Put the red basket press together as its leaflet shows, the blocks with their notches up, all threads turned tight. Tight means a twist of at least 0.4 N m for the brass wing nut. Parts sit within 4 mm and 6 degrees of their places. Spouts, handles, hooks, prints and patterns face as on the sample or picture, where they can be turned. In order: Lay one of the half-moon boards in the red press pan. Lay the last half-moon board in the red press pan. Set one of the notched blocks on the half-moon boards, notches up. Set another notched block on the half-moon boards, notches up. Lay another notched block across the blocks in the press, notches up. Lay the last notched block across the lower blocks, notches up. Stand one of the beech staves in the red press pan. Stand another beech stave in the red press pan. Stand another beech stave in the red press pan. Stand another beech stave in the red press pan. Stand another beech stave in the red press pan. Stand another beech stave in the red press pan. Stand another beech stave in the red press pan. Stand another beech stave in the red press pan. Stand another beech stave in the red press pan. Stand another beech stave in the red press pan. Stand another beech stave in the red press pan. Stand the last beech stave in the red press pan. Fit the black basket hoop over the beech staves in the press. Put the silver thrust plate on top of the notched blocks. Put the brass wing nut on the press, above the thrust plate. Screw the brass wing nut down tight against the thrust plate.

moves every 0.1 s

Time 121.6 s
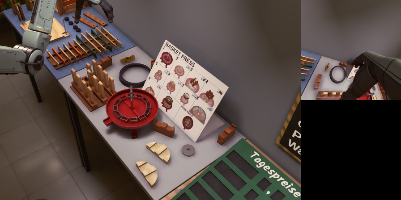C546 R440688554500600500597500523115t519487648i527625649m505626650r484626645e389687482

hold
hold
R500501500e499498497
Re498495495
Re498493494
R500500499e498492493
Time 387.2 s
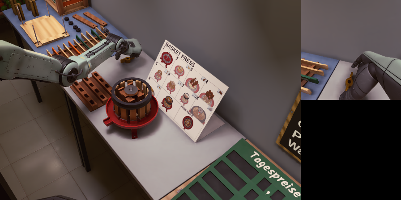C546 R471764590476588540586500552065t519499649i520614650m508552590r487549580e420695476

R501500499
R502503499499501500500
R502506499
R501511500
R500515500
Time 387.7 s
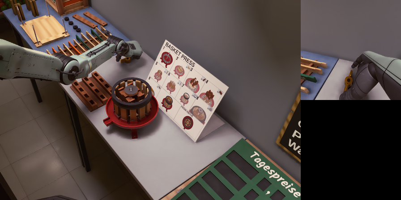C546 R472768590476589540586501551065t519499649i520614650m508552590r487549580e421694477

R500513500
R500508499
R500503500
hold
hold
hold
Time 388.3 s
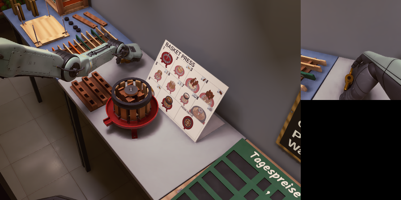C546 R472771590476589540586500551063t519500649i520613651m508552590r487549580e422692479

Rt500501500
Rt500504500i500497500
hold
Rt500504500
Rt500504500i500498500
Ri500498500
Rt500504500i500498500
Ri500498500
Rt500504500i500498500
Rt500499500i500497500
Rt500502500i500499500m500500499
Rt500509500i500493500m500500497r500500497
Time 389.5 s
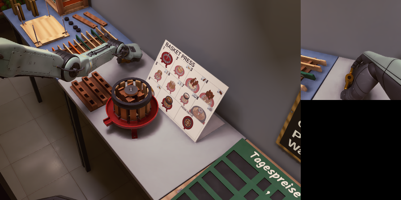C546 R472771590476589540586500551054t519506649i520607650m508552590r487549580e422692479

Rt501516500i501487501m500499496r500500496
Rm500500496
Rt501516499i501485500m500500496r500500497
R500497499m500500496r500500497
R500494498m500500496r500500497
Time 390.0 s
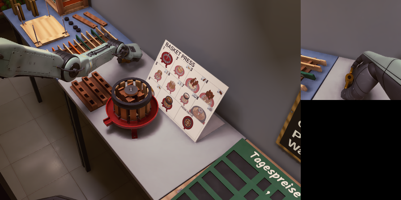C546 R472771590476589540586501551051t519509649i520607650m508552583r487549574e422692478

R501487493m500500496r500501497
R502483486m500500496r500501497
R502480482
R502479477m500501497r500501497
R503480471
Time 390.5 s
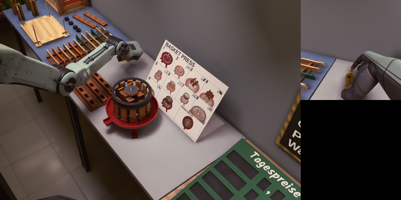C546 R473762582476589540586500551051t519509649i520607650m508553577r487550570e418702468

R503481469500501501500
R503478465m500501499r500501499
R504475459
R504473455500500500500
R505470450
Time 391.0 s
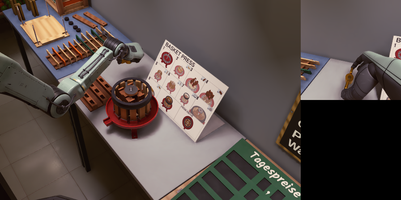C546 R475750561477588541587500549052t519509649i520607650m508554576r487551568e413712451

R506468446500500500500
R506466444500501501500
R506466444
R506467445
R506467445
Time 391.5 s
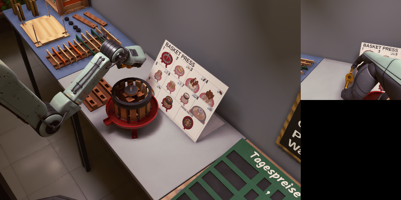C546 R478731531478588542588500548052t519509649i520607650m508554576r487551568e408718436

R506467444499500500500
R506468444499501500500
R506471444
R506476446
R506485452500500501500
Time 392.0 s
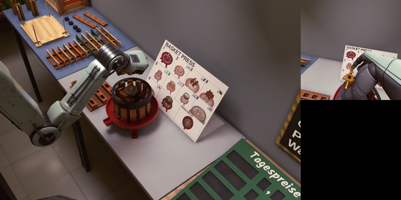C546 R481715500479588542589499546052t519509649i520607650m508554576r487551568e408720427

R505493462
R503498477499500501500
R502500489
hold
hold
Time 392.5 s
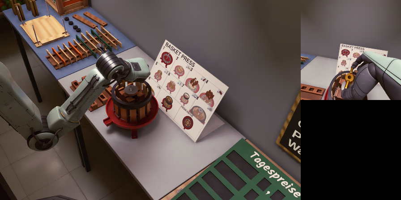C546 R482714489478588542589500546052t519509649i520607650m508554576r487551568e408720423

R501499500
hold
hold
hold
R499500499
hold
